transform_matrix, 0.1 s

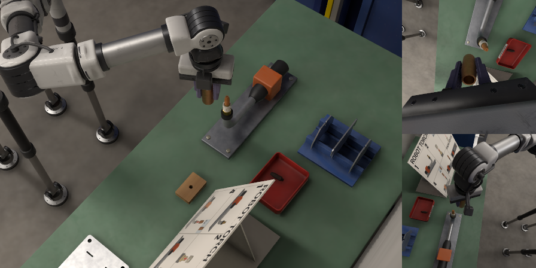R 763 17 220, 0 1 -100, 91 40 0, 27. Camera 1166 -557 1265, -30 40 -87, 83 55 -3
matrix: -0.404 0.915 -0.003 0.763 0.915 0.404 0.008 0.017 0.009 0.001 -1.000 0.220; gripper: 0.027

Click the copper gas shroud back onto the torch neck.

matrix: -0.403 0.915 0.003 0.790 0.915 0.403 0.007 0.041 0.006 0.006 -1.000 0.230; gripper: 0.000
